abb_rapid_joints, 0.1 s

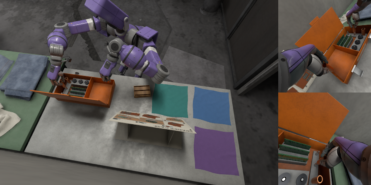R joints 131 35 -77 89 -114 78 -133, 653 -101 107, 3 3 -100, 99 14 3, 10, tips 17 33 124, 24 56 125, 6 60 124, -10 43 56. L joints 138 54 -62 125 83 -104 67, 463 169 183, -1 0 -100, -100 0 1, 12, tips 14 -33 124, 23 -60 125, 6 -59 126, -11 -43 56. Torso joints 270. Base. Camera 759 624 955, -38 -27 -89, -59 81 1
T_ROB_R: MoveAbsJ [130.6,34.6,-76.7,88.9,-113.6,77.9,-133.1], vmax, fine, tool0;
T_ROB_R: g_MoveTo 9.9;
T_ROB_R: Set_thumb [16.8,33.2,124.1];
T_ROB_R: Set_index [23.9,56.1,124.9];
T_ROB_R: Set_middle [6.4,60.1,124.4];
T_ROB_R: Set_ring [-9.9,43.0,56.0];
T_ROB_L: MoveAbsJ [138.1,54.2,-62.3,125.4,82.5,-104.0,66.7], vmax, fine, tool0;
T_ROB_L: g_MoveTo 11.5;
T_ROB_L: Set_thumb [14.2,-32.5,124.2];
T_ROB_L: Set_index [23.2,-59.5,124.9];
T_ROB_L: Set_middle [6.1,-58.6,125.6];
T_ROB_L: Set_ring [-10.8,-43.2,56.0];
Set_torso [270.4];
Set_base [0.0,0.0,0.0];

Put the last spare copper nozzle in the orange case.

T_ROB_R: MoveAbsJ [130.2,34.8,-76.9,89.3,-114.0,77.5,-132.8], vmax, fine, tool0;
T_ROB_R: g_MoveTo 0.0;
T_ROB_R: Set_thumb [17.3,49.0,118.8];
T_ROB_R: Set_index [22.0,49.2,122.1];
T_ROB_R: Set_middle [5.9,50.7,119.9];
T_ROB_L: g_MoveTo 0.2;
T_ROB_L: Set_thumb [14.7,-44.4,120.5];
T_ROB_L: Set_index [21.8,-52.8,122.2];
T_ROB_L: Set_middle [6.1,-54.6,124.6];
Set_base [0.0,0.2,0.0];
